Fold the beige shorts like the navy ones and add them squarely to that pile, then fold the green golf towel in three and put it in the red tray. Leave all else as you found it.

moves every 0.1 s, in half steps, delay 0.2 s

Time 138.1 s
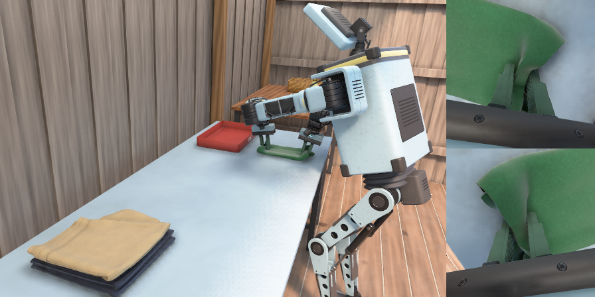C519 R608654667482598507409481537016e659602728 L564653685519598493409520537017e537588614

R499506502501500498494 L501508498500498500493
R502506501501500498494 L501506498500500500493
R501506503499500497495 L500506500500500500494
L500508500500500500494
L500508500500500500494
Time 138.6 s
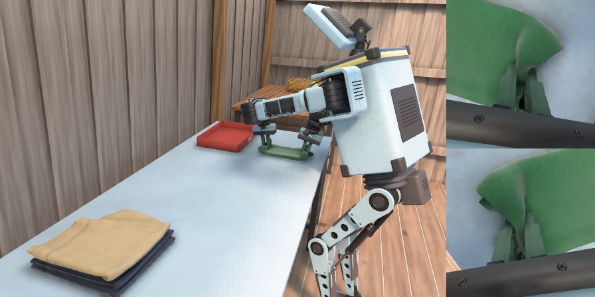C519 R607654667481598508409479537011e659602728 L564653685519598493409520537011e537588614

hold
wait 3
R502502501 L500502500
R502498501 L500498500
R502490501 L498490499
R502484501 L498482499
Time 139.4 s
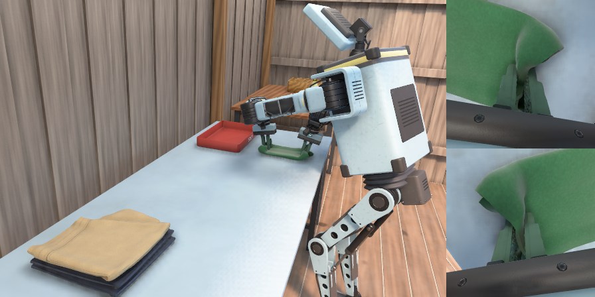C519 R607653667481598507409480537010e659601728 L565653685519598493409520537009e536588614

R502478501 L500474500
R500472500 L499470502
R500468500 L499470502
R501470498 L500472500
R501474498 L500474500
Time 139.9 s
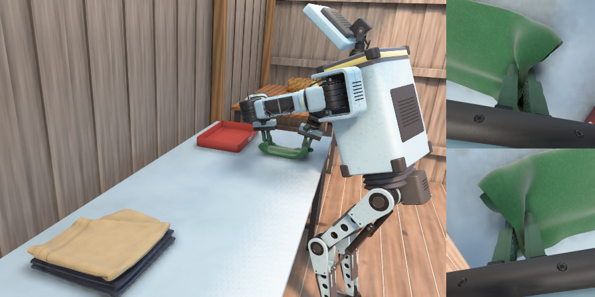C519 R607647668482598507409480537010e657599729 L564647685519598493409520537009e535586614

R500478500 L500476500
R500484500 L500484500
R501488498 L499490502
L497494501
hold
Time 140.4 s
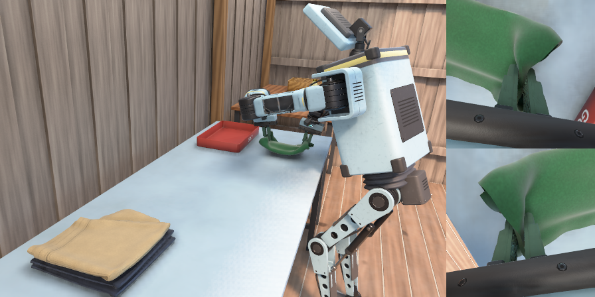C519 R607641668482598507409480537010e655596730 L565640685519598493409520537009e534583614

hold
hold
R498498508500494500500 L496498500500496500500
R497494516500490500500 L490494502500490500500
R495490524500486500500 L485492504500484500500
R493490532500480500500 L483490503500480500500
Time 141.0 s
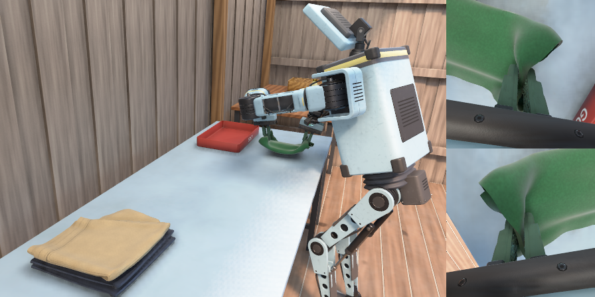C519 R607641668482598507409480535010e656596730 L564640685519598493409520536009e534582614

R490488539500476500500 L480486504500476500500
R487484545500474500500 L478484505499474502500e493486492
R487484545500472500500 L478484505499474502500e493484492
R486484547500472500500 L480484504500472500500
R484484546500472500500 L480484504500472500500
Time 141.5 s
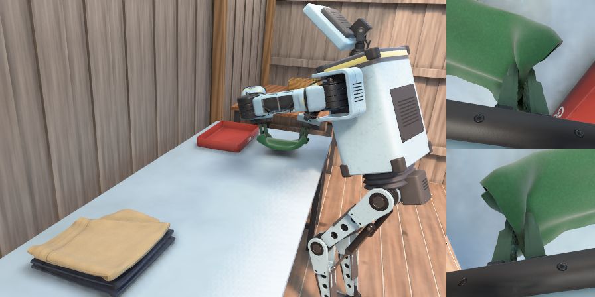C519 R604637679480598503403480515010e664587738 L559636686519598497403520515008e532580611

R482484545500472500500 L480484504500474500500
R482486545500474500500 L483484503500474500500
R482484545500474500500 L485484504500472500500
R481484544501472498500 L485486504500474500500
R479484543501472498500 L486486502500474500500
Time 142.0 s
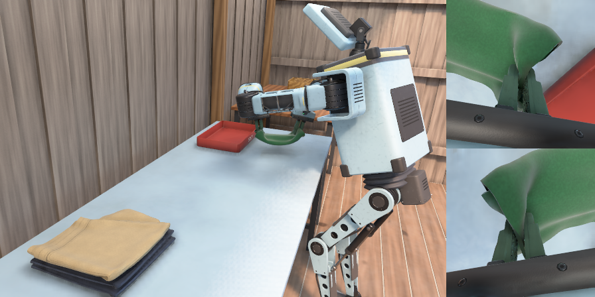C519 R600633690480598498402480493010e669582742 L554632687520598501402520493008e531579609

R479484543500474500500 L487484503500474500500
R479484543502474501500 L488482505500474500500
R477484542502474501500 L488484505500474500500
R475486541500472500500 L489486504499474502500
R474492543500472500500 L491492505499474502500
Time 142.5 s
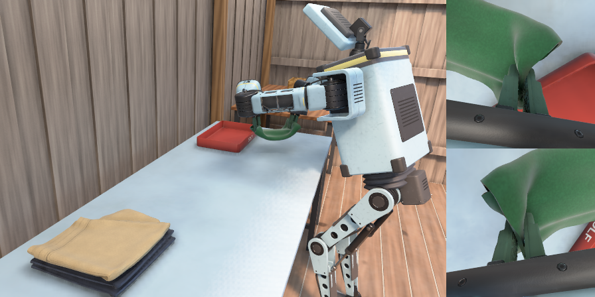C519 R594628703481598494407480470010e672577744 L551627688519598507407520469008e530577608

R473496542500474500500 L493498505500474500500e497492496
R473500542500472500500 L493500505500474500500
R471500541502472501500 L492498507500472500500
R471502541502472501500 L494500508500472500500
R469500540502472501500 L496500509500474500500
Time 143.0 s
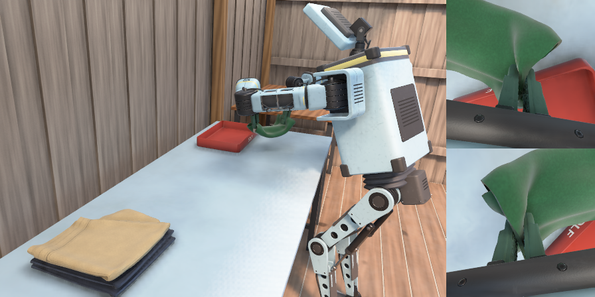C519 R587626714483598488417480448010e669574743 L548625689517598511417520448007e529576607

R469500540502472501500 L498500508500474500500
R470500539500474500500 L496500509500474500500
R470500534500476500500 L497500510500476500500
R472498529502478501500 L498500508500478500500
R480498522502482501500 L499500506500484500500
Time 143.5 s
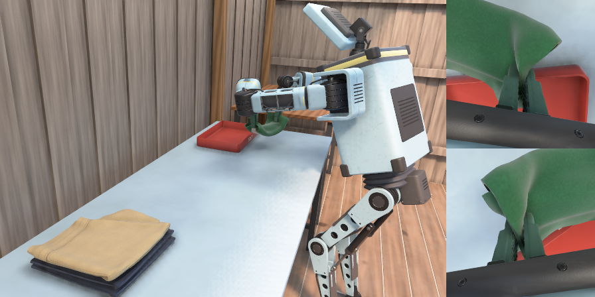C519 R579627726486598485433480429010e663574741 L547625692514598514433520429007e529576607

R488500514502488501500 L500500504500490500500
R494500508 L501500503500494500500
L500500500
R500500500501498498500
hold
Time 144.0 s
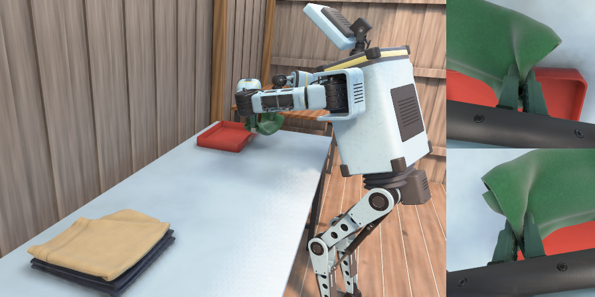C519 R574626731488598484442480421010e657573739 L547625693512598516443520421007e530576608

R500500500500498500500
hold
B503498503
B512494510
B525488520
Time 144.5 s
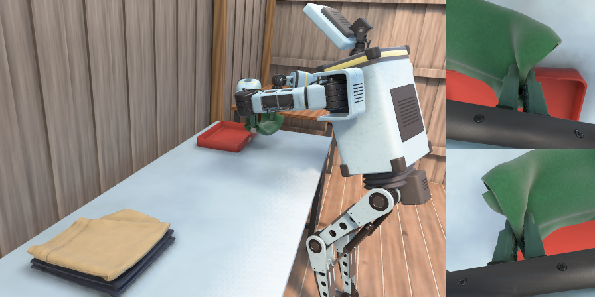C519 R574626731488598484443480420010e656573739 L547625693512598516442520421007e530577608

B537482529
B546478537
B551476541
B553475543
B552476542
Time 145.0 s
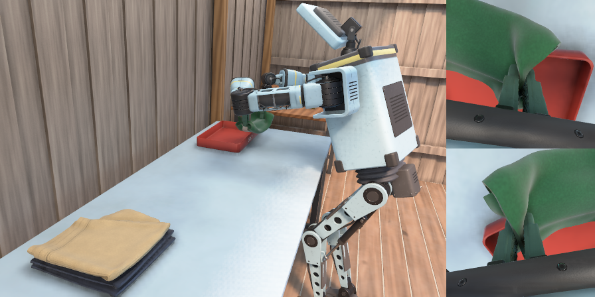C519 R555626740490598483451480415010e633573760 L532625700510598517451520415007e522577614

B547478539
B539481532
B527487523
R504496495 B515493512
hold
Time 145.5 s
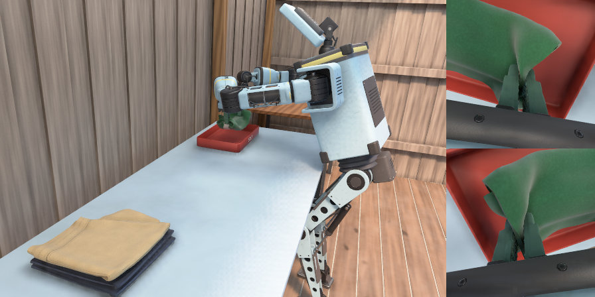C519 R528627750493598481463480409010e607573777 L510626707508598518463520409007e515577620

hold
hold
hold
hold
hold
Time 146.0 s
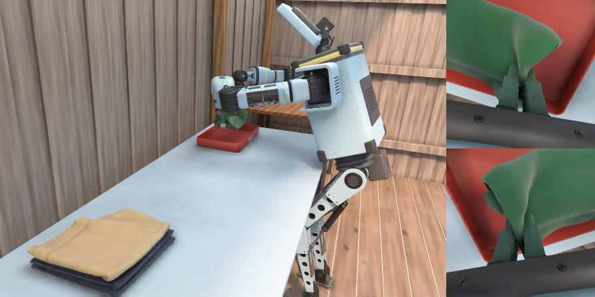C519 R524626750493598481465480408010e602573780 L508625707507598519465520409007e513577620

hold
R501502498 L501504498500500500500
R504508497 L504508497
R505514494 L504514495
R505516494 L505518494
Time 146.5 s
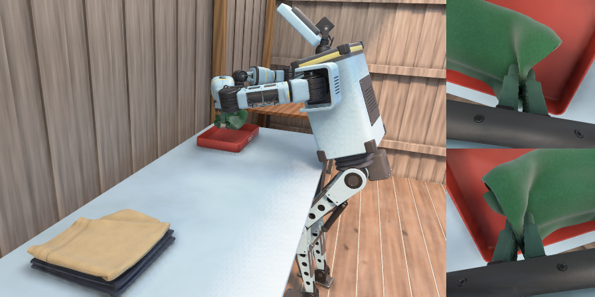C519 R524627750493598481465480409010e602573780 L508626707507598519464520409007e513577620

R506520492 L506520492
R508524493 L506522492
R507524495 L506526492
R504526495 L505526494500498500500
R504526495 L504526495
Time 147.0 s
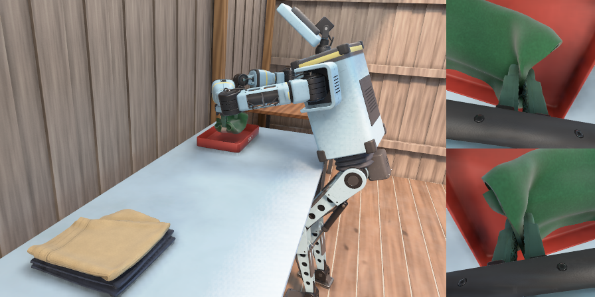C519 R526632749493598481465480408010e603576780 L509632706507598519464520409007e514580618

R504526497 L504526497
R503526499 L504528497
R503528499 L503526499
R503526499 L501526498
R503526499 L501526498
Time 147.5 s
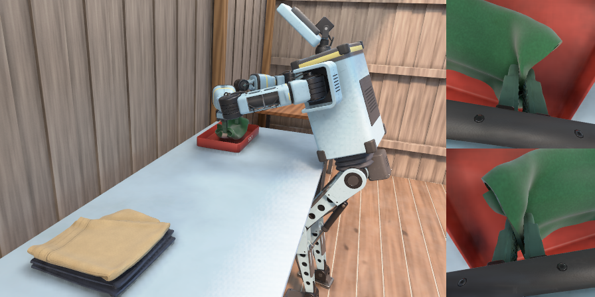C519 R527639748493598481465480409010e604579779 L510638705507598519465520409007e514583617

R497524501 L496524500
R491522505 L489524504
R486522506 L487524505
R484524505 L484522505
R487520505 L487520505
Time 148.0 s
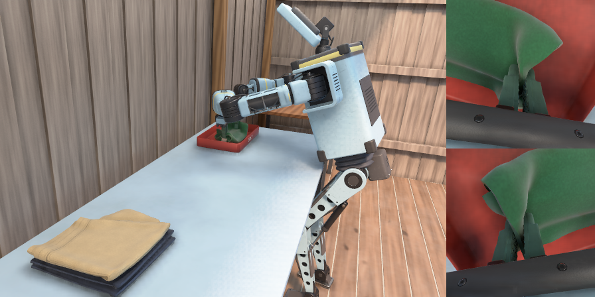C519 R526647748493598481465480409010e603583777 L509646705507598519465520409007e516587618

R492518503 L492518503
R496514503 L496514500e500498504
R497512501 L497512501
L497508501
hold
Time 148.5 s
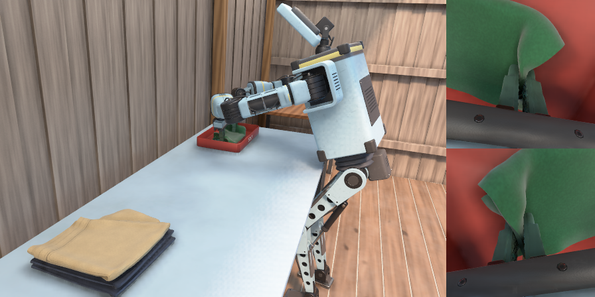C519 R523651749493598481465480408010e601585775 L507650706507598519465520409007e516588620

hold
R500504504505500498510 L498504495495500502509
R501502507508500497514 L495504491492500503517
R503502508511500496500 L496504489489500504500
R503498508511500496509 L497500492489500504509
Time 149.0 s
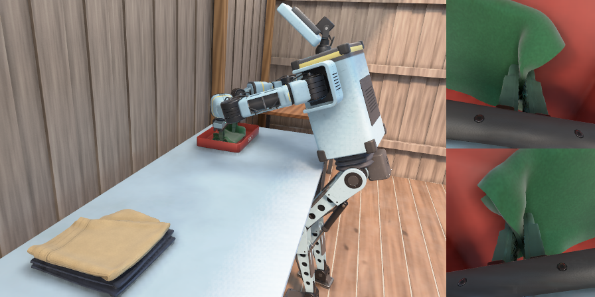C519 R523652750494598483465482408019e600584774 L506651705506598517464518408021e516588621

R503500508510500498500 L495500491491500505500
R503502508508500497509 L497500492494500504509
R505502509506500496500 L498502490495500502500
R504500511505500498510 L496502489495500502510
R504500511 L496500489495500502500
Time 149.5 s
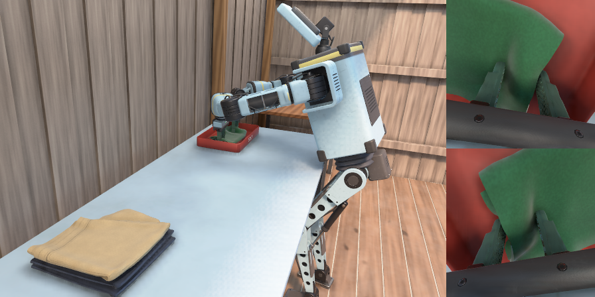C519 R524652752496600491464490407042e599583774 L505651703503600509464510407042e516587622

R504500511503500499510 L495500491496500500510
R503502513504500497500 L496502489
R502502510503500499500 L495502491497500501500
R502500505 L496502494
L499500497
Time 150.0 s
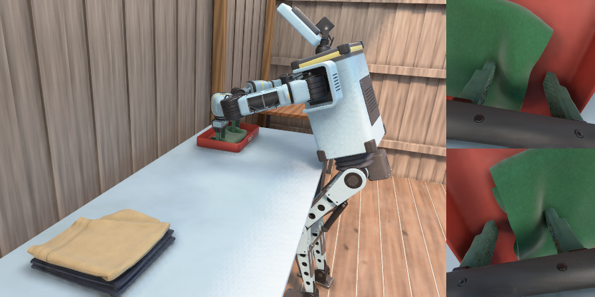C519 R525652755498600494464494407062e600582774 L504651700502600506464506407062e516586621

hold
hold
R502492501 L498492499
R502482501503502499503 L500482500
R499468502 L500468500499500502503
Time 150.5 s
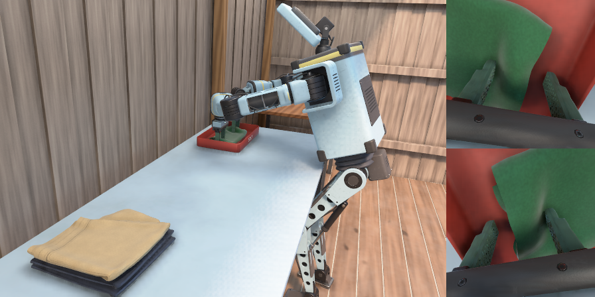C519 R525651755498600495464494407062e600582775 L504651700502600505464505407062e516586621

R500458500 L500458500497500501504
R500450500 L502452501
R500448500501500498504 L504450502500502500500
R504448497 L505450498500502500500e491470496
R509450495503498499500 L509450495497504501505
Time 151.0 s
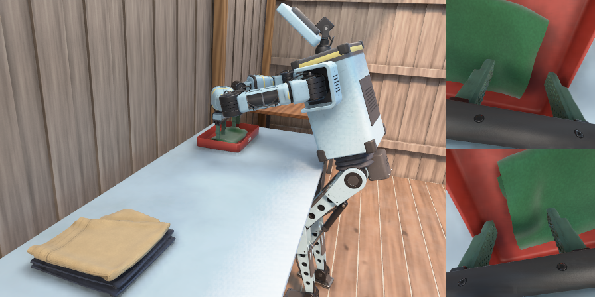C519 R525640756498600496463496407069e600576777 L504639700501600504464504407066e514581621

R519454494503496499500 L515452492
R526454493503496499505 L523454489498504499503
R532456489501494498500 L529456485498504499500
R538456485501492498503 L535458484497504501500
R546460484501492498500 L541460480497506501500
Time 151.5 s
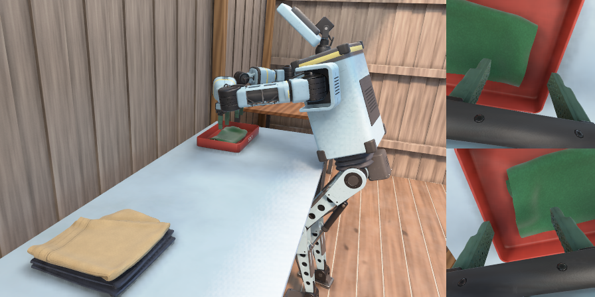C519 R530627754499600498466498406074e602571780 L508627697501600503461503408074e512575619

R548462484503492499500 L545462477497506501505
R549468482503490499500 L545468477498506499500
R544474484501490498503 L541474480498506499500
R533480487501492498500 L530482484
R524488492 L521488488498502499500
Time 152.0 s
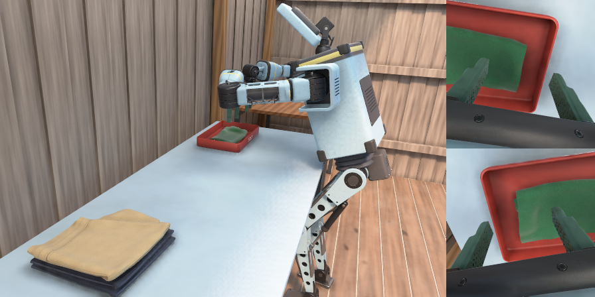C519 R543617749499600500474500403080e609566786 L520617691500600501456501410079e511571615

R513494495498498499500 L512494495
hold
hold
hold
R497502501500504500500 L497502501500504500500
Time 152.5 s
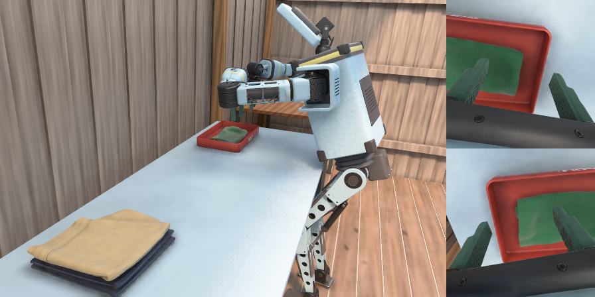C519 R547615747500600500477500403080e612565788 L524615689500600500455500411079e511570613

R495506502500510500497 L494504504500508500497
R490508502500516500500 L493508505500514500500e499496502
R487510503500520500497 L490512506500518500497
R485512504500524500500 L487512509500520500500
R485514504500528500497 L485514508500522500497
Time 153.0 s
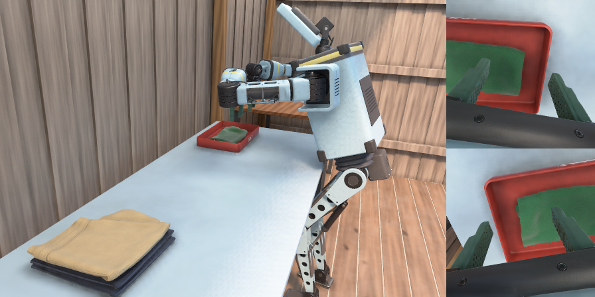C519 R545616748500600500468500405074e611566788 L523616690500600500447500415074e511570614

R484516505502530501500 L485516508500524500500
R482514505502530501497 L485516508500526500500
R483514503500528500500 L485514508500526500500
R483514503500528500500 L483514507500524500495
R484516505500530500500 L485514508502524501500
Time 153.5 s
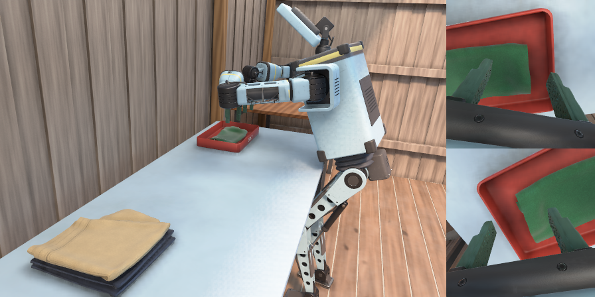C519 R540620749500600500442500418068e608568785 L518620693500600500428500431071e511571616

R484514505500530500495 L485514508502524501497
R483514503500528500500 L485514508500524500500
R483514503500528500497 L484514510500524500497
R485514504500530500500 L485516508500524500500
R484514505499530502497 L485516508500524500497
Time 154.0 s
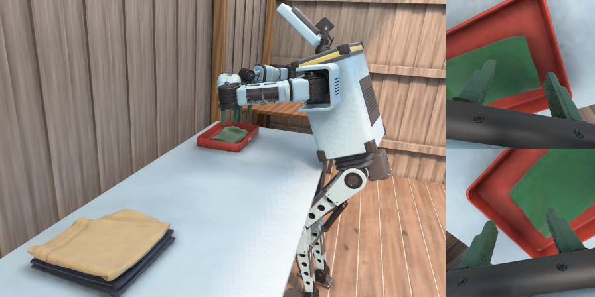C519 R536624750500600500422500438060e605570783 L514624695500600500414500449060e512573618

R482516505499528502500 L485514508500524500500
R483516503502528501497 L485514508500524500497
R483514503502530501500 L485514508500524500500e500496509
R482512505500530500497e489500490 L484514510500524500497
R484514505500528500500 L484514510500524500500
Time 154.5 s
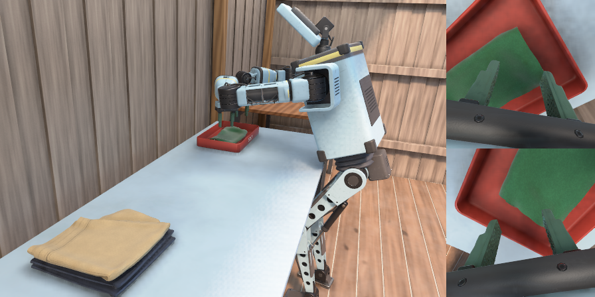C519 R531628751500600500407500463054e602573780 L510629697500600500404500471054e512573620

R484514505500528500497 L485514508500524500497
R485516504500530500500 L485514508500524500500
R483514503500530500497 L485514508502524501500
R483514503500528500500 L485516508502524501500
R483514503500528500500 L485514508499524502495
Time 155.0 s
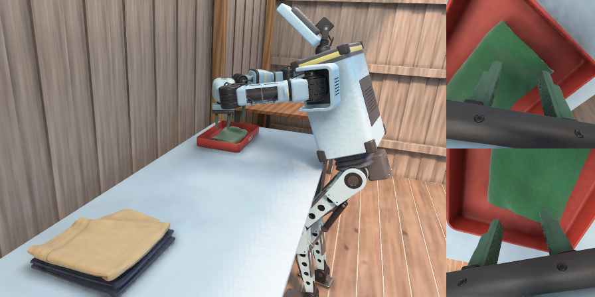C519 R527632753500600500400500490045e599574777 L505632700500600500400500494048e513574623

R487512505502526501500 L486512506499522502500
R487510505502522501497 L488510507500518500500
R490508502499516502500 L491508505500514500500
R495506502499512502500 L495506502500510500500
L497504501
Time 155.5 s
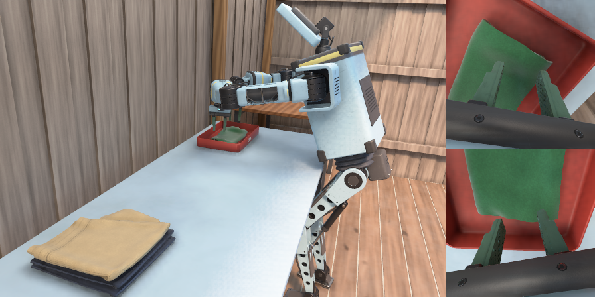C519 R523635754500600500401500512042e597575774 L502635702500600500401500512043e514575625

hold
R498500499
hold
R500502500
R500504500 L499504502
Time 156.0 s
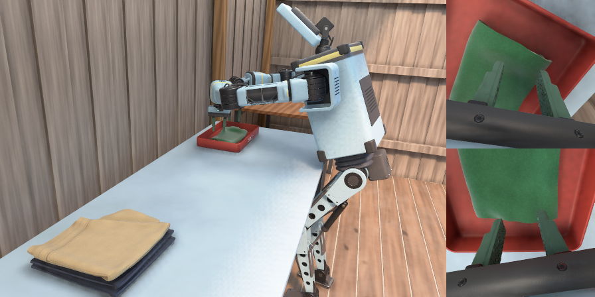C519 R522636754500600500401500515042e597576774 L501636702500600500401500515043e514576626

R500508500 L501508503
R499514502 L501512503
R499518502 L501516503
R500522500 L502520501
R500524500 L502524501
